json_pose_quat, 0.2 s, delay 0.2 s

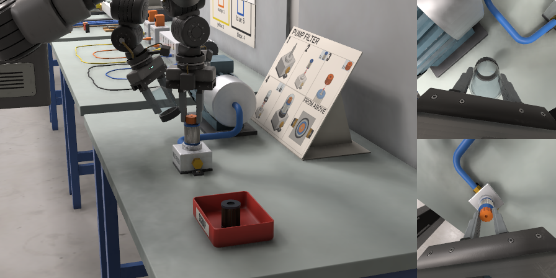R 455 -100 128, 0 0 -100, 91 -42 0, 26. L 432 165 92, 43 -11 -90, -70 -66 -25, 57. Base. Camera 138 -1658 596, 21 93 -31, 97 -23 -1
{"right": {"position": [0.455, -0.100, 0.128], "rotation": [0.001, -0.841, -0.540, 0.001], "gripper": 0.026}, "left": {"position": [0.432, 0.165, 0.092], "rotation": [0.040, -0.884, 0.408, -0.224], "gripper": 0.057}, "base": [0.000, 0.000, 0.000]}

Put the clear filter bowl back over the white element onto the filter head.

{"right": {"position": [0.456, -0.099, 0.128], "rotation": [0.001, -0.995, -0.099, 0.000], "gripper": 0.000}, "left": {"position": [0.433, 0.165, 0.092], "gripper": 0.048}}
